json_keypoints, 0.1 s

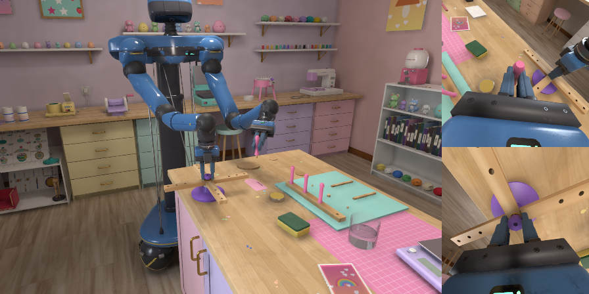R 685 -30 87, 0 0 -100, 25 97 0, 29. L 748 161 208, 59 -59 -55, -71 -71 0, 12. Base. Camera 1737 -383 594, -88 35 -33, 37 93 -1
{"right": {"points": [685.7, -29.7, 206.9, 679.0, -53.3, 87.0, 691.3, -6.3, 86.9]}, "left": {"points": [677.4, 232.3, 273.6, 737.0, 150.1, 207.7, 759.6, 172.7, 207.7]}, "base": [0.0, 0.0, 0.000]}

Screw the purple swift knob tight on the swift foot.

{"right": {"points": [688.9, -29.0, 206.6, 682.1, -37.0, 86.6, 695.4, -21.4, 86.5]}, "left": {"points": [678.8, 232.7, 272.5, 742.5, 154.7, 206.5, 756.8, 169.0, 206.5]}, "base": [0.0, -0.1, -0.001]}
